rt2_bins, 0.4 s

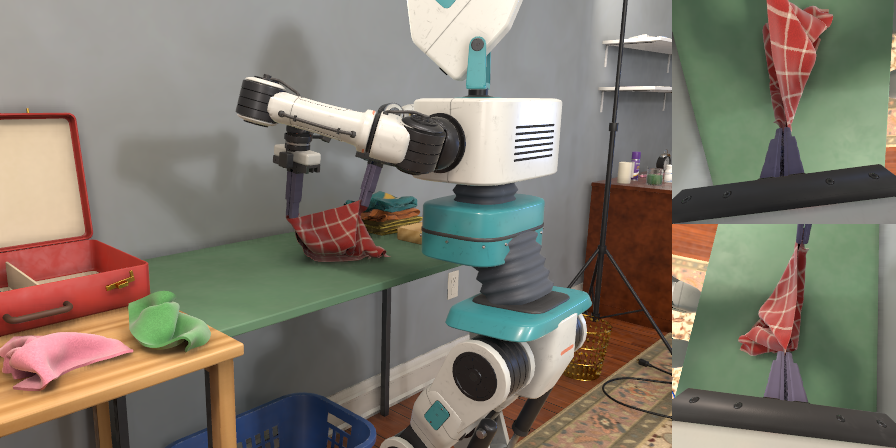R 481 -96 141, 9 31 -95, 100 -6 8, 2. L 499 159 142, 14 -1 -99, -99 1 -14, 2. Base. Camera -621 1139 421, 69 -70 -20, -71 -70 0

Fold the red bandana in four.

0 127 127 135 127 127 128 255 126 129 135 128 128 128 255 128 128 128
